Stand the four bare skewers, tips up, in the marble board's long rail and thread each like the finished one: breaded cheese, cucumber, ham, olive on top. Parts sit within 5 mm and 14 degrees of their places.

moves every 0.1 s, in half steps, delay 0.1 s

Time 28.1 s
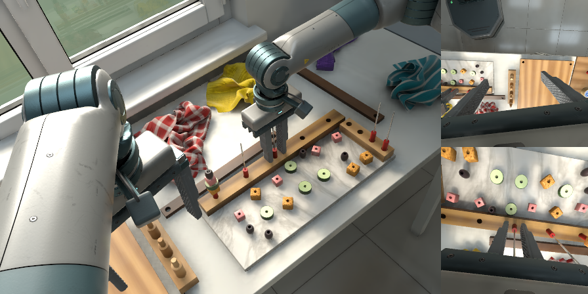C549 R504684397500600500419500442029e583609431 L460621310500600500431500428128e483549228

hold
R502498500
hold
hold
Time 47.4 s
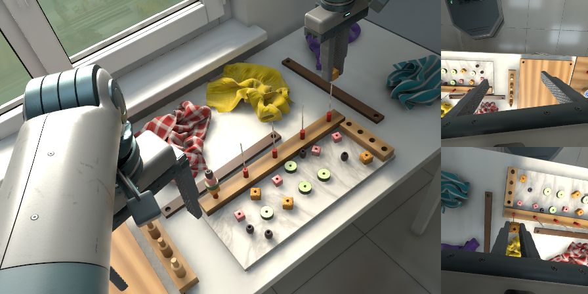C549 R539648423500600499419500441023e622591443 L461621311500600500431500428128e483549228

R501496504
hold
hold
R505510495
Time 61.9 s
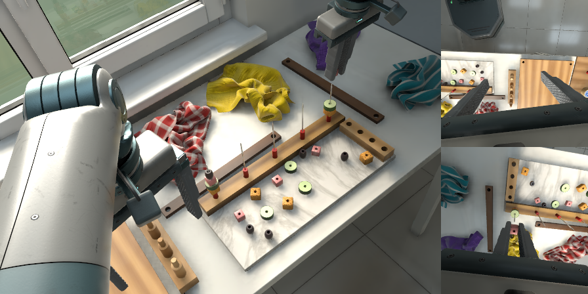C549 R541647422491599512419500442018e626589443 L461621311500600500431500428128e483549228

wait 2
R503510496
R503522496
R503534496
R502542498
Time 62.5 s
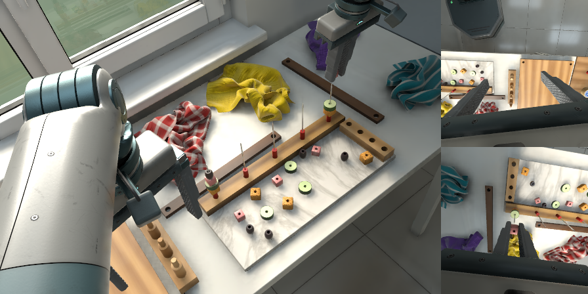C549 R541648421491599513419500442018e626590443 L461621311500600500431500428128e483549228

R502550500
R504558501
R502568500
R502572498e495536507
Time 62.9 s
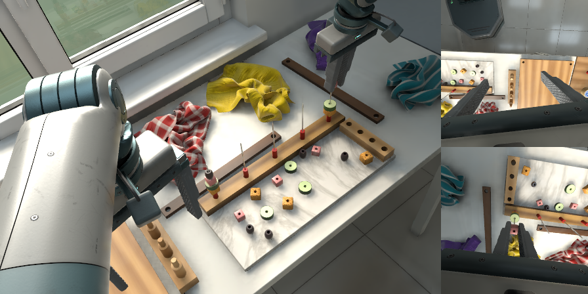C549 R541657422491599513419500442018e626594444 L461621311500600500431500428128e483549228

R502564498e495530505
R502546498
R502524498
R500510498500500500512
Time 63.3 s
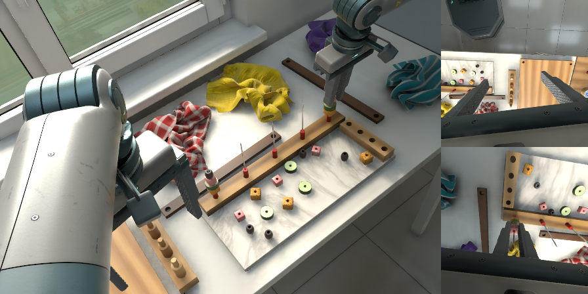C549 R541668422491599513419500442018e626599445 L460621311500600500431500428128e483549228

hold
hold
R502498500
hold
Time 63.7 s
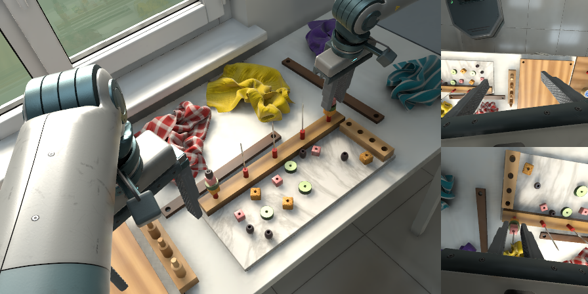C549 R541669422491599513419500442030e625600445 L461621311500600500431500428128e483549228

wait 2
R507494491
R515492480
R526490457498498500500
R533494436494500497500
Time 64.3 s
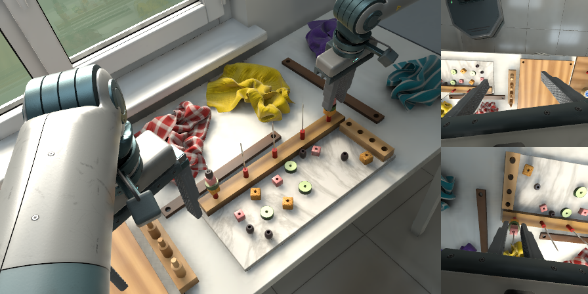C549 R542669420491599513419500442030e626600445 L460621311500600500431500428128e483549228

R527514415491500493500
R517540403485500490497
R505558404485498490500e442524494
R499564413485500490500
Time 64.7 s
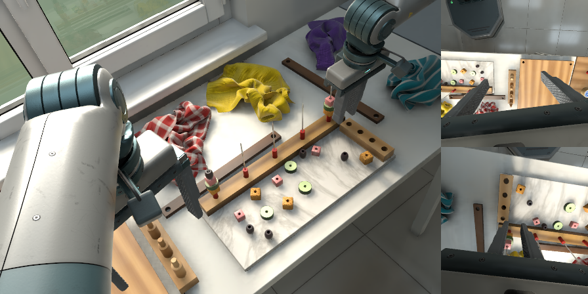C549 R546672406495600507419500442027e621601445 L461621310500600500431500428128e483549228

R497552433487500492500
R498538455491500495500
R499520476494500497500
hold
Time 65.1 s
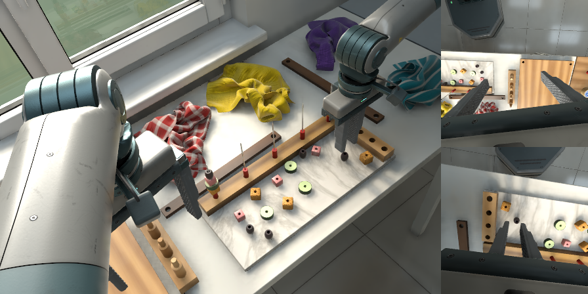C549 R545680396499600501419500442027e615604444 L460621311500600500431500428128e483549228

hold
hold
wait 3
R502498502
hold
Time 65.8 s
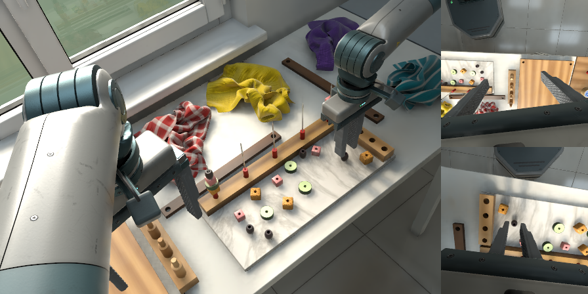C549 R545681395500600500419500442027e614605444 L460621311500600500431500428128e483549228

hold
hold
R502514498
R502528498
R502540498
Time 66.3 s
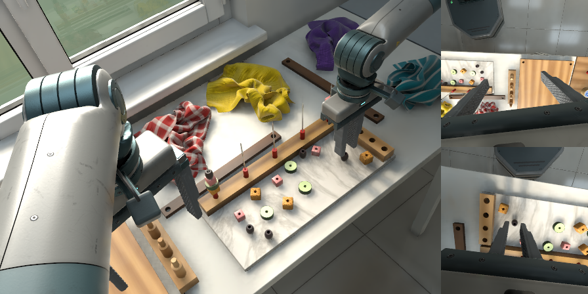C549 R545681395500600500419500442027e614606444 L460621311500600500431500428128e483549228

R502540500500500500497
R502532500
R502520498500500500497
hold
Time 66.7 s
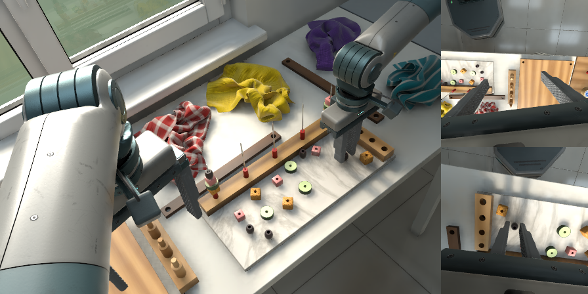C549 R545688395500600500419500442024e613610444 L460621311500600500431500428128e483549228

R502502498500500500497
R502500500
R502500500500500500497
hold
R502498500
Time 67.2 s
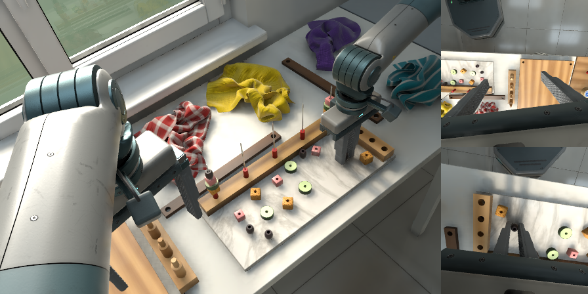C549 R545689395500600500419500442017e613611444 L461621311500600500431500428128e483549228

R502486500
R502466502
R501432508e510458497
R500404518e517444496
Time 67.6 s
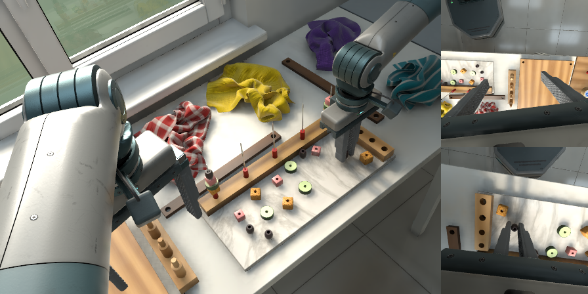C549 R545686395500600500419500442017e613610444 L460621311500600500431500428128e483549228

R495386538e523438495
R490380559e529442496
R487384579e531450496
R486388591e529456496
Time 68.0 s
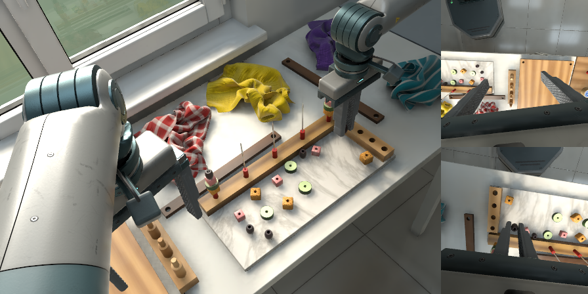C549 R544668402500600500419500442017e617600444 L461621310500600500431500428128e483549228

R486398593e521462495
R486408589
R490430573
R493452554
